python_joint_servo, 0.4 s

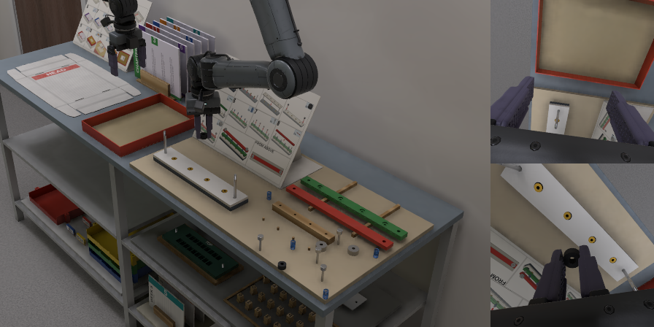R joints -1 39 -92 118 14 -79 22, 41 -89 188, 1 0 -100, -83 56 -1, 20. L joints -44 78 -43 138 -4 -57 -5, 41 291 266, 0 0 -100, 100 0 0, 94. Torso joints 736. Base. Camera -1023 -1422 1145, 58 62 -53, 74 -67 2
right.servo_j([-0.024, 0.681, -1.599, 2.061, 0.249, -1.376, 0.376])
right.gripper.move(0.020)
left.servo_j([-0.765, 1.362, -0.755, 2.417, -0.068, -0.995, -0.096])
left.gripper.move(0.094)
torso.move(0.736)
base.move(0.000, 0.000, 0.000)

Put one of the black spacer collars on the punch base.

right.servo_j([0.017, 0.388, -1.663, 1.894, 0.296, -1.501, 0.455])
right.gripper.move(0.000)
left.servo_j([-0.765, 1.364, -0.755, 2.417, -0.069, -0.992, -0.094])
